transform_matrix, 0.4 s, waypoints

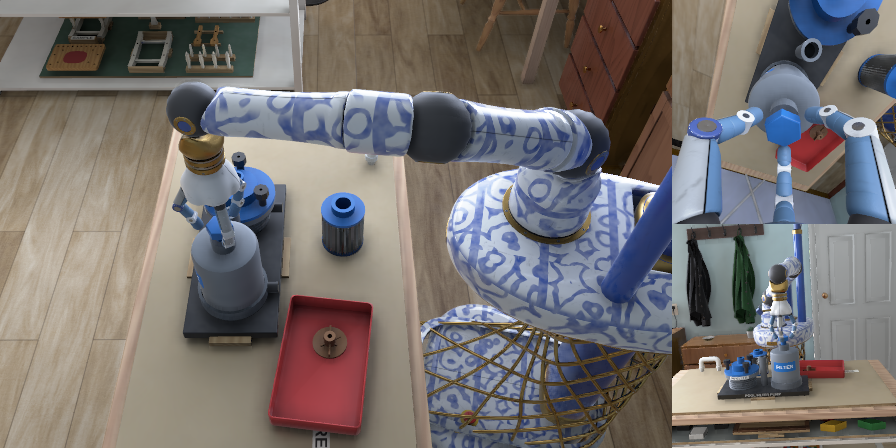R 608 219 1040, 1 1 -100, -99 -15 -1, 56, tips 0 -36 147, 31 17 146, -31 18 147. Base. Camera 268 817 1874, 14 -60 -78, -97 -23 0
matrix: 0.150 -0.989 0.005 0.608 -0.989 -0.150 0.006 0.219 -0.005 -0.006 -1.000 1.040; gripper: 0.056; thumb: 0.000 -0.036 0.147; index: 0.031 0.017 0.146; middle: -0.031 0.018 0.147
base: 0.000 0.000 0.000

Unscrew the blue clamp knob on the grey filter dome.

matrix: 0.158 -0.987 -0.003 0.608 -0.987 -0.158 0.006 0.219 -0.007 0.002 -1.000 1.040; gripper: 0.044; thumb: 0.000 -0.029 0.147; index: 0.026 0.015 0.147; middle: -0.025 0.015 0.147
